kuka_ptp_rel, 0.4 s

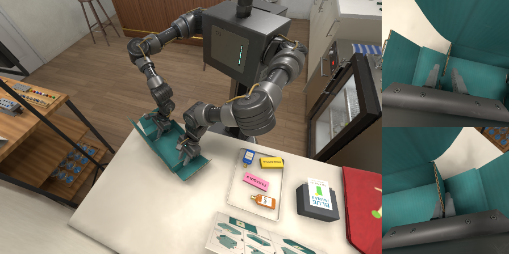R joints 89 8 -117 95 -63 -31 0, 577 -83 28, 46 -3 -89, -6 -100 0, 2. L joints 100 19 -125 106 -53 -27 -10, 582 157 77, 47 -2 -88, -5 -100 -1, 30. Torso joints 753. Base. Camera 754 509 852, -34 -49 -80, -75 65 -8

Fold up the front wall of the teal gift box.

R: PTP_REL {A1 0.11, A2 0.02, A3 0.05, A4 0.07, A5 -0.09, A6 0.09, A7 0.05}
R: GRIP(0.0)
L: PTP_REL {A1 -1.72, A2 -0.94, A3 -1.52, A4 -3.71, A5 3.01, A6 0.33, A7 -2.60}
SET_torso({t1 -1.1})
